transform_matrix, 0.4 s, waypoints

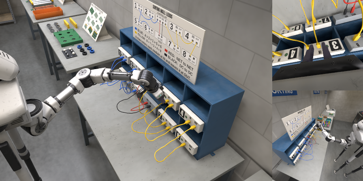R 917 -158 295, 51 -1 -86, 1 100 0, 28. Base. Camera 279 -976 1173, 39 68 -62, 87 -50 0
matrix: -0.862 0.015 0.507 0.917 0.013 1.000 -0.006 -0.158 -0.508 0.001 -0.862 0.295; gripper: 0.028
base: 0.000 0.000 0.000

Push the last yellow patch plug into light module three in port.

matrix: -0.866 0.014 0.500 0.813 0.011 1.000 -0.008 -0.146 -0.500 -0.002 -0.866 0.311; gripper: 0.032
